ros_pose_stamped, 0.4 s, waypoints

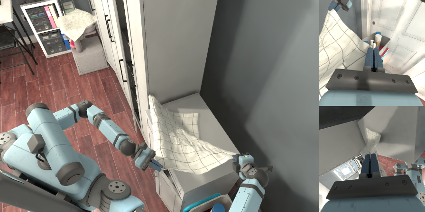R 425 -694 1177, 66 42 -63, -52 -34 -78, 2. L 257 -385 1149, -16 -98 -10, -98 17 -9, 2. Camera -128 -565 2162, 55 25 -79, 40 -92 -1
right_pose: {position: {x: 0.4254, y: -0.6935, z: 1.1768}, orientation: {x: -0.793, y: 0.429, z: -0.209, w: 0.379}}
right_gripper: {position: 0.0019}
left_pose: {position: {x: 0.2567, y: -0.3853, z: 1.1486}, orientation: {x: 0.454, y: -0.585, z: 0.460, w: 0.491}}
left_gripper: {position: 0.0019}

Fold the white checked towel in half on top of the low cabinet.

right_pose: {position: {x: 0.4002, y: -0.6585, z: 1.1765}, orientation: {x: -0.789, y: 0.440, z: -0.209, w: 0.373}}
right_gripper: {position: 0.0000}
left_pose: {position: {x: 0.2297, y: -0.3501, z: 1.1307}, orientation: {x: 0.452, y: -0.580, z: 0.458, w: 0.500}}
left_gripper: {position: 0.0001}
